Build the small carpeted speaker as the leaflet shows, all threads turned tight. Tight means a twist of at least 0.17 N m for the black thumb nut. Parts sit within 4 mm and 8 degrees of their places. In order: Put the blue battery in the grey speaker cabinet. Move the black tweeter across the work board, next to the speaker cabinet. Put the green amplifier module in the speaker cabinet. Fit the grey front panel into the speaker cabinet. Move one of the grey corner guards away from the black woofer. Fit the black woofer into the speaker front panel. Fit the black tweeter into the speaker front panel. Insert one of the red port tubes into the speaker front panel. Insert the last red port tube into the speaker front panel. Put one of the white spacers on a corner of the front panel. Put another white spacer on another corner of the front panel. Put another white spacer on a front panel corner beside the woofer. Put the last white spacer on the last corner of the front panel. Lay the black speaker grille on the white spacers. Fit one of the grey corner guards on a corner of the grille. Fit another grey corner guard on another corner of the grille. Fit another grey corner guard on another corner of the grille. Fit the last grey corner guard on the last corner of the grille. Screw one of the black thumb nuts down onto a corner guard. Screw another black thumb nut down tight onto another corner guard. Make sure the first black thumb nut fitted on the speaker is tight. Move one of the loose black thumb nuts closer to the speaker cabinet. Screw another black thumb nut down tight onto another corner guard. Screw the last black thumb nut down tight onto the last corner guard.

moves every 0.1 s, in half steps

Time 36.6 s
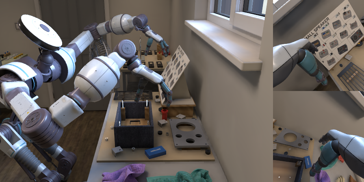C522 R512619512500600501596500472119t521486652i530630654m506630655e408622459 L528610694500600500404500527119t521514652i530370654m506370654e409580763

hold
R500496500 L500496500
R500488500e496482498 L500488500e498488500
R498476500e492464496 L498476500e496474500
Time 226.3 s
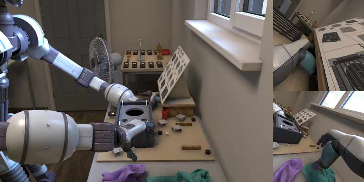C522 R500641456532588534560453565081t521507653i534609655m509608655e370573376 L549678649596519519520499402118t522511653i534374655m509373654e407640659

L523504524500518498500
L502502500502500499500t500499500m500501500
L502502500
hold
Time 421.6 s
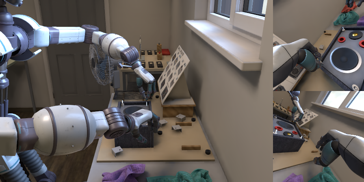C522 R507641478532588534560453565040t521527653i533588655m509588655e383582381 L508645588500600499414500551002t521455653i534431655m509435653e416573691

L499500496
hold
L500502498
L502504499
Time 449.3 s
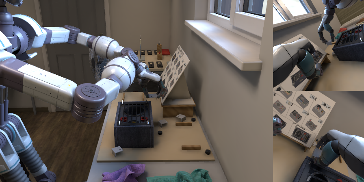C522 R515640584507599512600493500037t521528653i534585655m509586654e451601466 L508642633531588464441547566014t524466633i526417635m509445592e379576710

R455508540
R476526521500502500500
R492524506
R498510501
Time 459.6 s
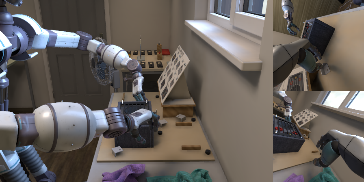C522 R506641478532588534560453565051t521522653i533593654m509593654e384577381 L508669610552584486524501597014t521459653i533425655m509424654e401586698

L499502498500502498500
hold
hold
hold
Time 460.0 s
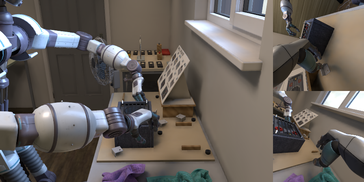C522 R506641478532588534560453565051t521522653i533593654m509593654e384577381 L508669610552584486525501597014t521459653i533425655m509424654e401586698

hold
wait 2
L501502502
hold
hold
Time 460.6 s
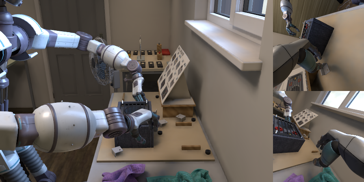C522 R506641478532588534560453565051t521522653i533593654m509593654e384577381 L508669610552584486525501597014t521459653i533425655m509424654e401586698

hold
L507512498502502500500
L515524498502504500500
L520530495
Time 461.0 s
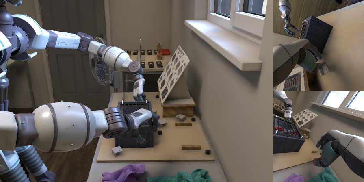C522 R506641478532588534560453565051t521522653i533593654m509593654e384577381 L510673610552584486527500596014t521459653i533425655m509424654e403588697

L517526496500502498500
L515522498
L511520497
L511518497
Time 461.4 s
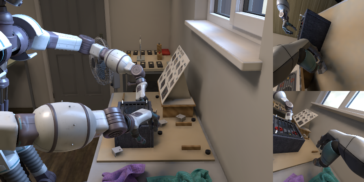C522 R506641478532588534560453565051t521522653i533593654m509593654e384577381 L513677609552584485527500596014t521459653i533425655m509424654e405591694

L509516496e512502493
L507510498
hold
hold
hold
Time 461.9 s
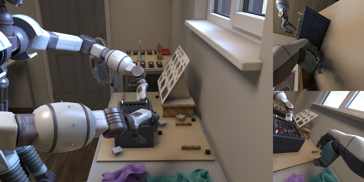C522 R506641478532588534560453565051t521522653i533593654m509593654e384577381 L514678609552584485527500596014t521459653i533425655m509424654e407592693

hold
Lt500497500i500503500m500503500
Lt500496500i500505500m500505500
L502506500t500496500i500505500
Lt500496500i500506499m500505500
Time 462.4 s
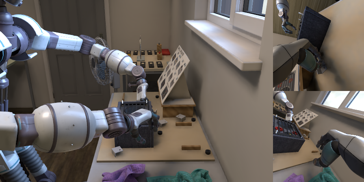C522 R506641478532588534560453565051t521522653i533593654m509593654e384577381 L514678609552584485527500596007t522456653i534428655m509429654e407592693

Lt500497500i500507499m500505500
Lt500497500i500507499m500505500
Lt500497500i500507499m500504500
Lt500499500i499504499m500501500
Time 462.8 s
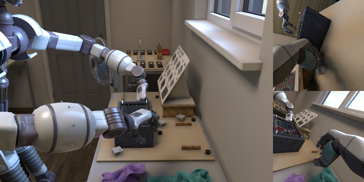C522 R506641478532588534560453565051t521522653i533593654m509593654e384577381 L514678608552584485527500596001t522453653i534430656m509433655e407592693

Lt500494498i499506498m500502498
Lt501488496i498508497m500505497
Lt501487495i498509496
Lt501487496i498510496m499507497
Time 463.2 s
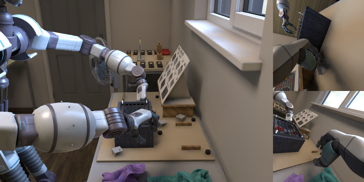C522 R506641478532588534560453565051t521522653i533593654m509593654e384577381 L514678608552584485527500596000t522451653i534431655m509434654e407592693

Lt501488496
hold
hold
L490482508
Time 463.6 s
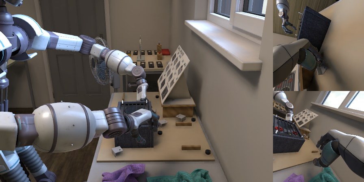C522 R506641478532588534560453565051t521522653i533593654m509593654e384577381 L514678609552584485527500596000t521451653i534432655m509434654e407592693

L481458512501498504500
L480450514494492517500t501490497i499506498m500506497
L483462518486484532500t501491497
L488478524481476545500t501490497e504490501
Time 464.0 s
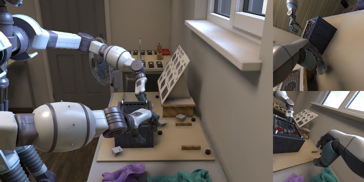C522 R506641478532588534560453565051t521522653i533593654m509593654e384577381 L509669612540590483518510598000t522452653i534432655m510434654e404588696

R502502500 L493484527476472554500t501488496i498507498m499507497e509494496
L495490528475470558500t502487496e513500491
L498492526478470556500
L496492526482470557500t501489497i499506498m499506497
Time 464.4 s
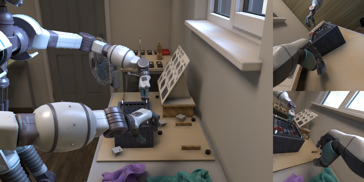C522 R506641478532588534560453565051t521522653i533593654m509593654e384577381 L507667617506596472488529595000t522452653i534432655m509434655e406587695

L494496525481470559500t501491497i499505498m499505497
L495498528484470558500e515504489
L495500528484470558500e511514488
L495502528486470558500e501534488
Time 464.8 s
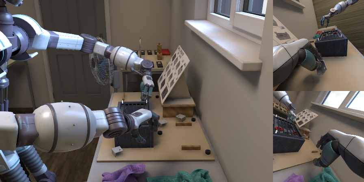C522 R506641478532588534560453565051t521522653i533593654m509593654e384577381 L504666622474587457455528585000t521452653i534432655m509434654e409589692

L493504529486470558500e497542489
L490508531487470559500t502489496i499506498m499506497e492540492
L490508531490470557500t501490497i499505498e489536493
L489520526492476549500m500505498e490538491
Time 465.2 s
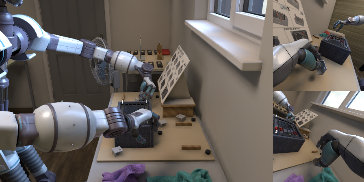C522 R506641478532588534560453565051t521522653i533593654m509593654e384577381 L502666628452566442430511570000t521452653i534432655m508434654e408598690

L490532522493482535500t501491497e493540488
L493546511497490520500e496542483
L499544504
L500532498m499506497
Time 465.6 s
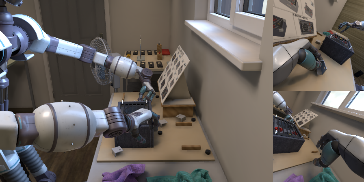C522 R506641478532588534560453565051t521522653i533593654m509593654e384577381 L500675630448558437425503566000t521452653i534433655m509434654e407606687

L500516500
hold
hold
hold
hold
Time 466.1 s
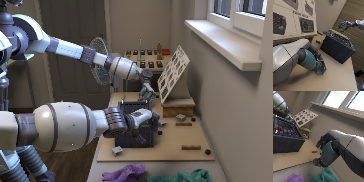C522 R506641478532588534560453565051t521522653i533593654m509593654e384577381 L500675630448559438425503566000t521452653i534433655m509434654e407607686

L500502500
L500506500
hold
hold
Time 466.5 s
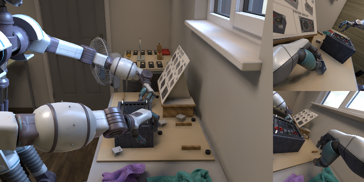C522 R506641478532588534560453565051t521522653i533593654m509593654e384577381 L500676630448559438425503566000t521452653i534433655m509434654e408607686

hold
Lt501493498i499503499m500504498
Lt500498500i500501500m500501500
Lt500501500i500499500m500499500
hold
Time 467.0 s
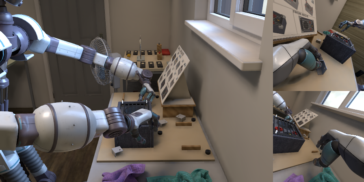C522 R506641478532588534560453565051t521522653i533593654m509593654e384577381 L500676630448559438425503566000t521453653i534432655m509433655e408607686

Lt500501500i500499500
Li500499500m500499500
Lt500503500i500497500m500497500
Lt500507500i500493500m500491500
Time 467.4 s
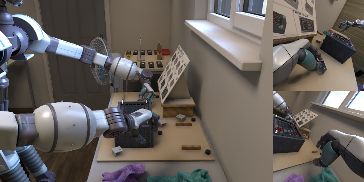C522 R506641478532588534560453565051t521522653i533593654m509593654e384577381 L500676630448559438425503566004t521455653i534430655m509431655e408607686

Lt500507500i500493500
Lt500504500
hold
hold
L501498502
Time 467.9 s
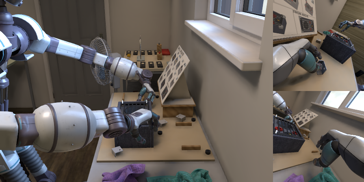C522 R506641478532588534560453565051t521522653i533593654m509593654e384577381 L500676630448559438425503566017t521461653i534423655m509423655e408607686

L510490511
L517480521
L522476526
L522476526
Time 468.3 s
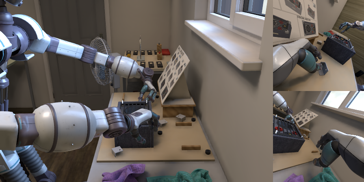C522 R506641478532588534560453565051t521522653i533593654m509593654e384577381 L503673634448559437425504566017t521461653i534423655m509423655e410606685

L516484518
L508492510
hold
L500498500
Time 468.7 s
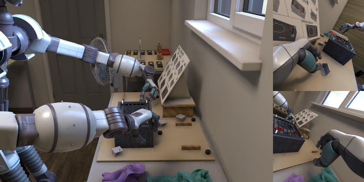C522 R506641478531588534560453565051t521522653i533593654m509593654e384577381 L506671636448559438425504566017t521461653i534423655m509423655e411605684

hold
hold
L482484491508500485500
L463468483517500471500
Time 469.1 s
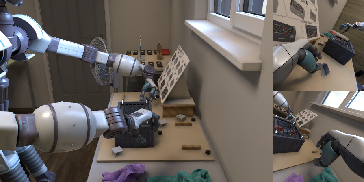C522 R507641478531588534560453565051t521522653i533593654m509593654e384577381 L505670635450561439425505566017t521461653i534423655m509423655e409604687

L451456480529500460500e408436586
L450462477534498453500e408428580
L451474473543500453500
L451486471548500456500
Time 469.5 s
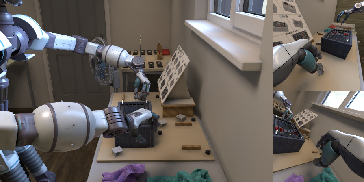C522 R506641478532588535560453565051t521522653i533593654m509593654e384577381 L496664632473587458427510568017t521461653i534423655m509423655e391590703

L456496470547500460500
L457502473545500468500e463444526
L461506476539502477500
L468506480531502483500
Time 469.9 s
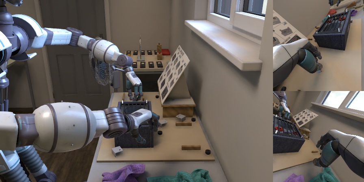C522 R506641478532588535560453565051t521522653i533593654m509593654e384577381 L488665627495599490429503570017t521461653i534423655m509423655e382579709

L477512486519500490500
L489506495510500494500
hold
L500500500
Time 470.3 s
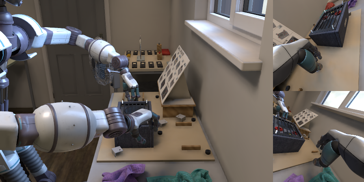C522 R506641478532588534560453565051t521522653i533593654m509593654e384577381 L485666626500600500429500571017t521461653i534423655m509423655e381579709

hold
hold
L498520500
L498540500502500500500
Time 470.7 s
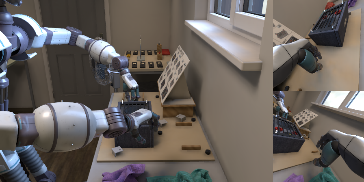C522 R506641478532588534560453565051t521522653i533593654m509593654e384577381 L484669626500600500429500571017t521461653i534423655m509423655e381579709

L498544500
L502532500
L505518505
L510506511
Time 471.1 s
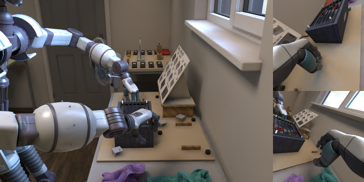C522 R506641478532588534560453565051t521522653i533593654m509593654e384577381 L485675627499600500429499571017t521461653i534423655m509423655e383582708

L513492514
L517484515
L518484517
L520488519
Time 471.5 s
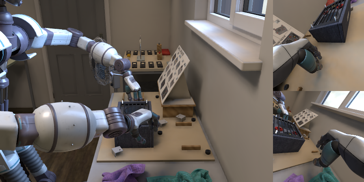C522 R506641478532588534560453565051t521522653i533593654m509593654e384577381 L489672630499600500429499571017t521461653i534423655m509423655e383581708

L520492519
L520494519
L521498522
L521502522
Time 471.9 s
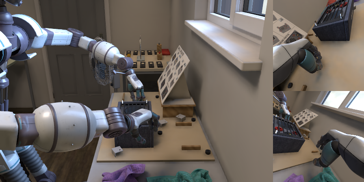C522 R506641478532588534560453565051t521522653i533593654m509593654e384577381 L493671634499600500429499571017t521461653i534423655m509423655e384581707

L521506522
L520508519
L518512517
L515514514
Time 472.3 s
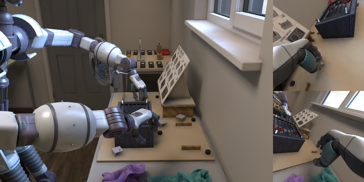C522 R506641478532588534560453565051t521522653i533593654m509593654e384577381 L497673638499600500429499571017t521461653i534423655m509423655e386583707

L508510508
hold
hold
hold
L508480500t500503500i500496500m500497500
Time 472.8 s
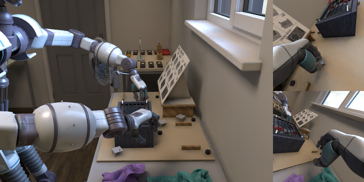C522 R506641478532588534560453565051t521522653i533593654m509593654e384577381 L498674639500600500429500571017t521461653i534423655m509423655e386583706

L515460498500502498500t500507500i500492500m500493500
L519450497t500510500i500490500m500490500
L515460498t500511500i500490500m500489500
L511474499t500511500i500490500m500489500e508488500
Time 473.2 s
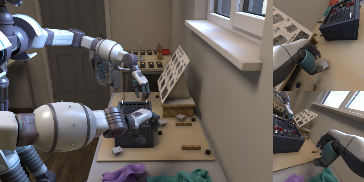C522 R506641478532588534560453565051t521522653i533593654m509593654e384577381 L501665638501600500430500572037t521470653i534413655m509413655e387581706

L504490501t500511500i500490500m500490500
Lm500493500
hold
hold
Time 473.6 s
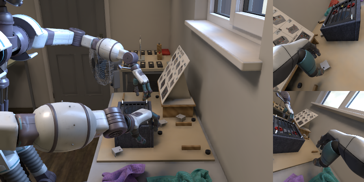C522 R506641478532588534560453565051t521522653i533593654m509593654e384577381 L501664639501600500430500571057t521481653i534403655m509403655e388580706

hold
L495518497500494502500
L493534496500490502500
L492546498500492500500
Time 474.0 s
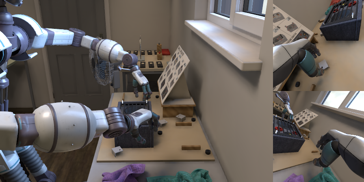C522 R506641478531588534560453565051t521522653i533593654m509593654e384577381 L500667638499600500427500569058t521481653i534403655m509403655e388581706

L498546500
L500542500
L500532500
L500518500
